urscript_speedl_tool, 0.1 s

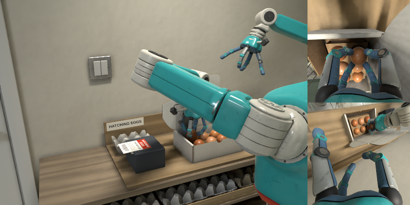R 349 218 1111, -46 87 -19, -73 -25 63, 126, tips 0 -90 113, 20 0 123, 0 92 112, -20 0 123. L 138 444 980, -4 99 11, -92 -8 39, 33, tips 0 25 122, 25 0 122, 0 -22 121, -22 0 121. Camera 1387, -1 31 95, 100 3 0

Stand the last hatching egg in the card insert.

speedl(in_tool([0.000, 0.000, 0.000, 0.00, 0.00, 0.00]), a=5) # right
rq_move(0) # right
set_thumb([0.000, 0.000, 0.000]) # right
set_index([0.000, 0.000, 0.000]) # right
set_middle([0.000, 0.000, 0.000]) # right
set_ring([0.000, 0.000, 0.000]) # right
speedl(in_tool([0.006, -0.006, 0.055, 0.00, 0.00, 0.00]), a=5) # left
rq_move(217) # left
set_thumb([0.000, 0.000, 0.000]) # left
set_index([0.000, 0.000, 0.000]) # left
set_middle([0.000, 0.000, 0.000]) # left
set_ring([0.000, 0.000, 0.000]) # left
